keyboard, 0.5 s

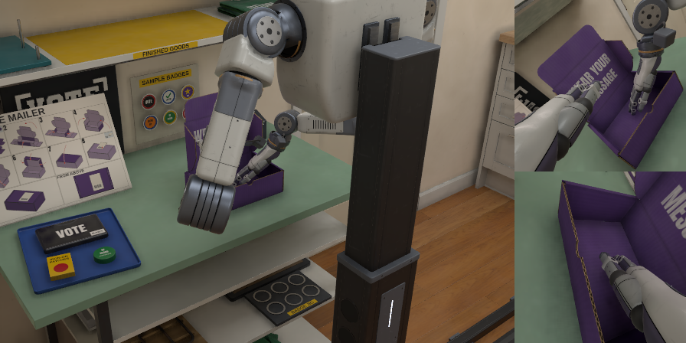R 25 934 1640, 18 97 -15, -97 20 11, 30, tips 56 104 74, 27 143 97, 4 155 100, -17 144 99, -40 123 85. L -93 782 1478, -3 96 28, 13 28 -95, 28, tips 55 -104 74, 27 -143 97, 5 -151 105, -18 -144 97, -40 -123 85. Base. Camera 1766, 0 47 88, 100 0 0

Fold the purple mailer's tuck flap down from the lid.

R> x15 middle 1 -2 1 ring -1 1 -1 L> a12 r75 w77 i8 e13 l2
